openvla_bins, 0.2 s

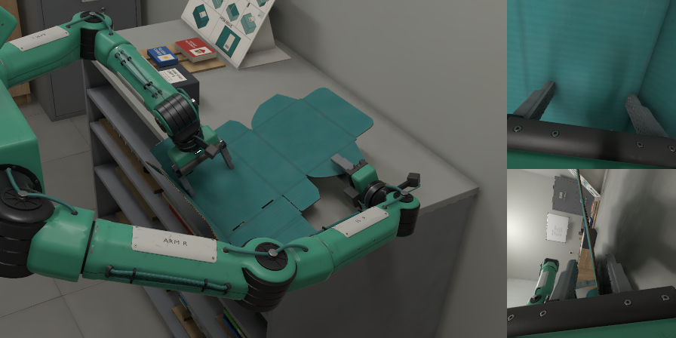R 191 -3 1590, -48 -45 75, 33 70 63, 40. L -101 19 1674, 31 65 69, -81 56 -17, 100. Base. Camera 1777, 5 -82 -57

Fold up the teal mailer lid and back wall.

116 117 144 137 122 129 92 128 128 128 128 128 128 231 128 128 128
